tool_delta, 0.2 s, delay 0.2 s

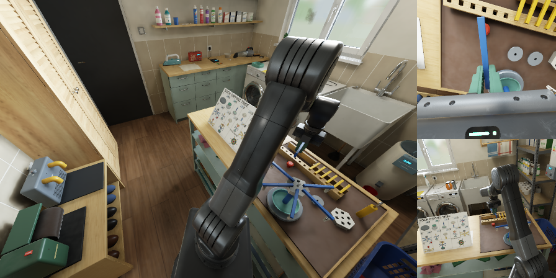R 437 508 479, 0 100 0, 72 0 -69, 9. Base. Camera 712, 0 68 74, 100 0 0

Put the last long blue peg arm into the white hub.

R403543479500500480491 B500500500
